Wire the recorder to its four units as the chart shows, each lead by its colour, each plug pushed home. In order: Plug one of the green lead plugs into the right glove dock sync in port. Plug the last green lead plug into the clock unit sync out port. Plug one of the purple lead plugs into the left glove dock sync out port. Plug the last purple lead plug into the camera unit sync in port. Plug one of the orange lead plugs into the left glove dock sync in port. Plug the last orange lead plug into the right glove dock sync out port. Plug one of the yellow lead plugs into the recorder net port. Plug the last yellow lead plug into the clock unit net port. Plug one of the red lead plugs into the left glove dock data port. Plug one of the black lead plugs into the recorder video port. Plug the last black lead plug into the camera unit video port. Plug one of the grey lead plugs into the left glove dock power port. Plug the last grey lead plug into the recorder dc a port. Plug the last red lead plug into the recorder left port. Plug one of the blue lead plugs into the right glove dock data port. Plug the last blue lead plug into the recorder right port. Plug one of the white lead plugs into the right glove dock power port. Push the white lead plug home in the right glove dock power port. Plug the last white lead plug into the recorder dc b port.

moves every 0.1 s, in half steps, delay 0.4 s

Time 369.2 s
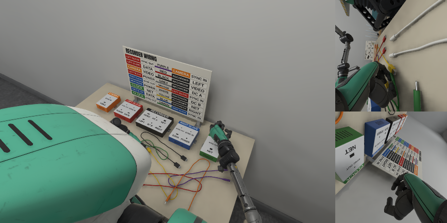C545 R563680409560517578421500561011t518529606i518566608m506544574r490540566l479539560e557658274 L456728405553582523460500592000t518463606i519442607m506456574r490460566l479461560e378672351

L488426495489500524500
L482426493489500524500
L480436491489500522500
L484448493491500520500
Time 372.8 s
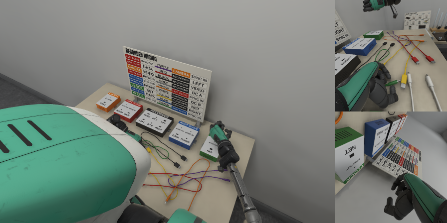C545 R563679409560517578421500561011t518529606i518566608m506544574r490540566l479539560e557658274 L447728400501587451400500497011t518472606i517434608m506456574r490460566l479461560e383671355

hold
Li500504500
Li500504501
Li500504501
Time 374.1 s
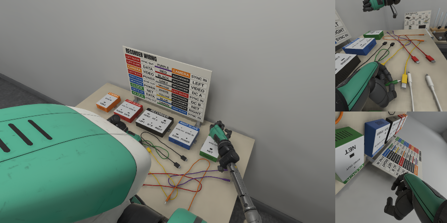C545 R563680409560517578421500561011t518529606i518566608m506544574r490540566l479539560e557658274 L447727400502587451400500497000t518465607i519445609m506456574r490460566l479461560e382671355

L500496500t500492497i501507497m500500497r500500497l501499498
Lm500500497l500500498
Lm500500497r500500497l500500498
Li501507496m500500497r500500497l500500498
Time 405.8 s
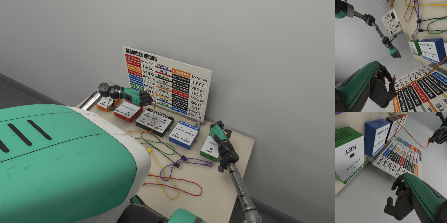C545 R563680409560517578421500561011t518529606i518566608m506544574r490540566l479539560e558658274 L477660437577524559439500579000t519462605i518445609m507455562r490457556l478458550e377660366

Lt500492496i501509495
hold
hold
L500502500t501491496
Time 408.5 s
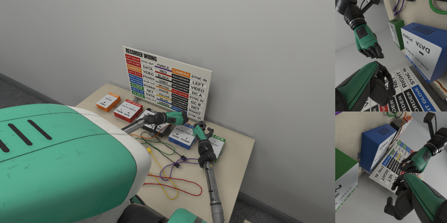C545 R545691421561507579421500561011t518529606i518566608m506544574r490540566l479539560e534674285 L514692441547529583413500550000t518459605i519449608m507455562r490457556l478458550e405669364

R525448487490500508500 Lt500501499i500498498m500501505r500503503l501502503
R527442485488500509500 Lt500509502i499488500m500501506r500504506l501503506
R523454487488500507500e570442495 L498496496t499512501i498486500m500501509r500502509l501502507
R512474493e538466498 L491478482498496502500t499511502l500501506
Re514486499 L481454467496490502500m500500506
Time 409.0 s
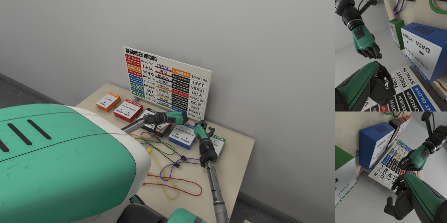C545 R548685420561511579421500561011t518529606i518566608m506544574r490540566l479539560e542669284 L514692442547529583413500550000t518459605i519449608m507455564r490458557l478459552e405669364

L480434461490480504500t500502500m500500502r500500502e504536450
L481424465484472507500m500500501e539542438
L479422469476466511500e554530450
L475426465463468512500e545506486
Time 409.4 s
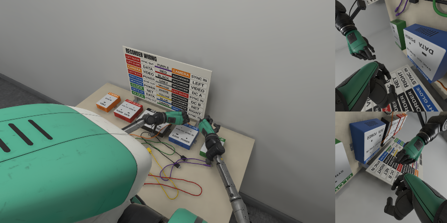C545 R551680418560517578421500561011t518529606i518566608m506544574r490540566l479539560e552661283 L513689439546530583412500548009t517470607i518435608m507457572r490460565l479461559e404670363

L472434457449470514500e529484525
L472442453441474513500e528472545
R498498500 L472450453437480513500e534466548
L474456451435484511500e528460549
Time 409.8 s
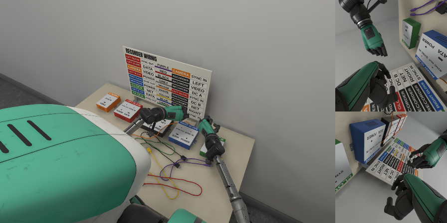C545 R551679418560517578421500561011t518529606i518566608m506544574r490540566l479539560e552661283 L509675432529543585405500532011t517471606i517435608m507457574r490460566l478461559e408676353

L478462455442486507500e526464543
L487476471464492506500
L497492488484498503500
L500498496
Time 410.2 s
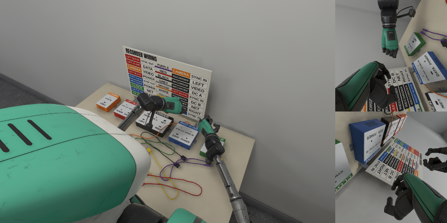C545 R551679418560517578421500561011t518529606i518566608m506544574r490540566l479539560e552661283 L502665422511576564401501515011t517471606i517435608m507457574r490460566l478461559e414672359

hold
hold
hold
hold
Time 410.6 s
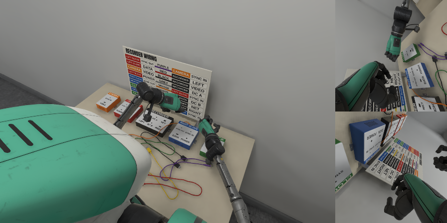C545 R551679418560517578421500561011t518529606i518566608m506544574r490540566l479539560e552661283 L499661417505588547400500510011t517471606i517435608m507457574r490460566l478461559e417668365

R498500500
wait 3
L462528496480512503500
L424556493462526506500
L400570492452532508500
L398568490452534510500
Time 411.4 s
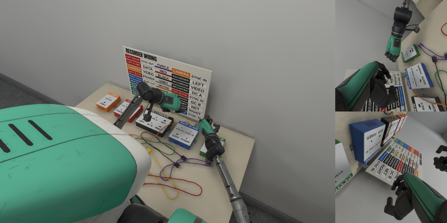C545 R551679418560517578421500561011t518529606i518566608m506544574r490540566l479539560e552661283 L499661416505588547401500510011t517471606i517435608m507457574r490460566l478461559e417668365

L400570490451534514500e449486516
L404570490451534518500e433466533
L406572490453532522500e424452543
L404574490455532524500e434446543
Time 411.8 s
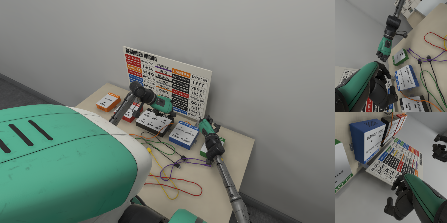C545 R551679418560517578421500561011t518529606i518566608m506544574r490540566l479539560e552661283 L487670415506596527403499524011t517471606i517435608m507457574r490460566l478461559e411669365

L406578490459530524500e454448538
L412580490461528524500e479452533
L424590491467524523500e501462528
L438598493475520519500e521478521
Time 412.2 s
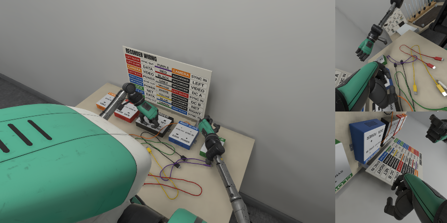C545 R551679418560517578421500561011t518529606i518566608m506544574r490540566l479539560e552661283 L465687411494599491413499549011t517471606i517435608m507457574r490460566l478461559e395661372

L456598496483516513500e538496510
L472586497490510510500
L488552497
L496520500500502502500
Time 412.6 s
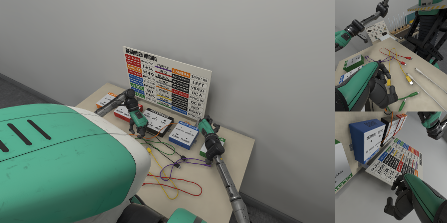C545 R551679418560517578421500561011t518529606i518566608m506544574r490540566l479539560e552661283 L447705408474592469423500564011t517471606i517435608m507457574r490460566l478461559e394653378

hold
hold
L487518483500496500500
L471538471500492500500
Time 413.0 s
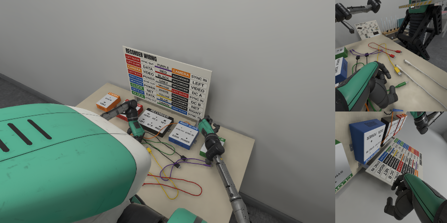C545 R551679418560517578421500561011t518529606i518566608m506544574r490540566l479539560e552661283 L442719408467588465427500569011t517471606i517435608m507457574r490460566l478461559e401654378

L469546469500492500500
L479536479500494500500
L491528488
L496520496
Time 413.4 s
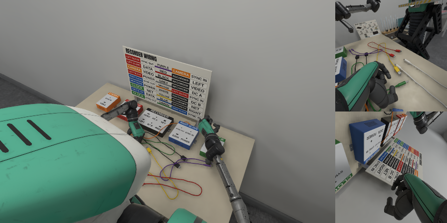C545 R551679418560517578421500561011t518529606i518566608m506544574r490540566l479539560e552661283 L440721406467587464427500568011t517471606i517435608m507457574r490460566l478461559e397656376

hold
hold
hold
Lt499498500i500503500
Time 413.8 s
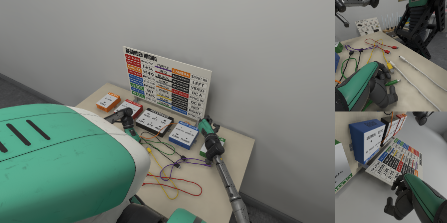C545 R551679418560517578421500561011t518529606i518566608m506544574r490540566l479539560e552661283 L436728402468587463424500565011t517471606i517435608m507457574r490460566l478461559e395658374

L500502500t500495500i501505500
hold
Li501505500
Li500505500
hold
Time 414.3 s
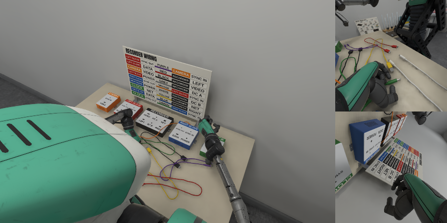C545 R551679418560517578421500561011t518529606i518566608m506544574r490540566l479539560e552661283 L436729402468588463424500565009t518471606i518436608m507457574r490460566l478461559e395658374

L500500498t499498500i500505500
L500496498t499497500i500504500
L500488500t499501500i500500501
L500480500t500499499i500501499r500500499
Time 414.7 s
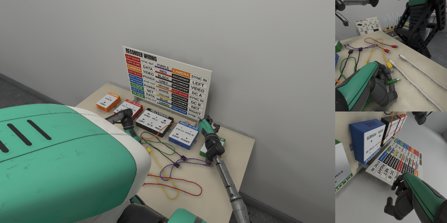C545 R551679418560517578421500561011t518529606i518566608m506544574r490540566l479539560e552661283 L436729402468588463424500565002t518466606i518442607m507457574r490460566l478461559e395658374

L500472500t501497498i501504497m500500497r500500497l501500497
L498468500t501496498
L498468500t501496498i501504498m500500497r500500497
L500480500t499497502i500502502m499500503r500500502l500500502
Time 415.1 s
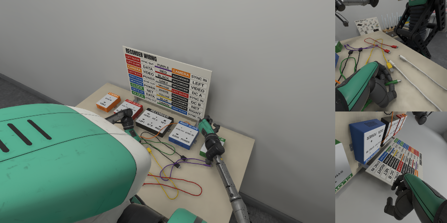C545 R551679418560517578421500561011t518529606i518566608m506544574r490540566l479539560e552661283 L436728402468587463424500565000t517465606i519444608m507457574r490460566l478461559e394658374

Lt499498502l500500503
L500498500t499498502
Lt500496500
L504498502500502500500t500500499i500501499
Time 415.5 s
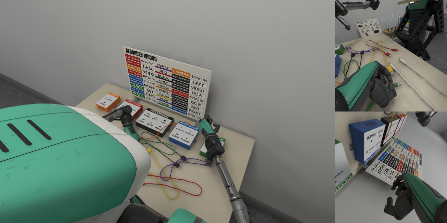C545 R551679418560517578421500561011t518529606i518566608m506544574r490540566l479539560e552661283 L436722402468588463424500565000t518462604i520448606m507457571r490460563l479461557e391657374

L521490521500512500500t500503500i499498499
L538482538500522500500t500508500i499491499
L533482531500518500500t500510501i498487500
Lt500509501
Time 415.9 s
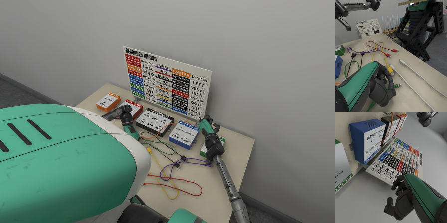C545 R551679418560517578421500561011t518529606i518566608m506544574r490540566l479539560e552661283 L436721402468587463425500566000t517460607i519448609m506457574r490460566l479461560e391657374

Li499494500
Lt500502499
hold
hold
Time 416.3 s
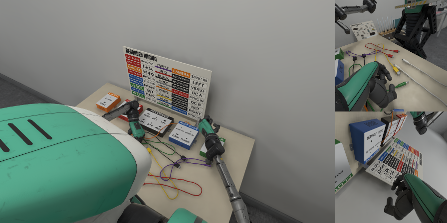C545 R551680418560517578421500561011t518529606i518566608m506544574r490540566l479539560e552661283 L442719408465587467432500573008t517470607i518436608m506457574r490460566l479461560e402654378

L485520487500496500500
L469540475500492500500
L465546472500492500500
L475538479500494500500
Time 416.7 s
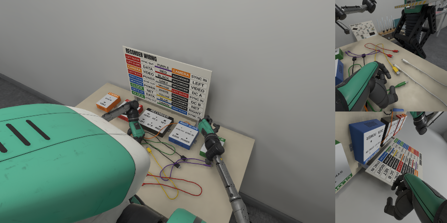C545 R550679418560517578421500561011t518529606i518566608m506544574r490540566l479539560e552661283 L441719408465588467432500573011t517472606i517435608m506457574r490460566l479461560e402654378

L486528489
L496520496
L502510500
hold
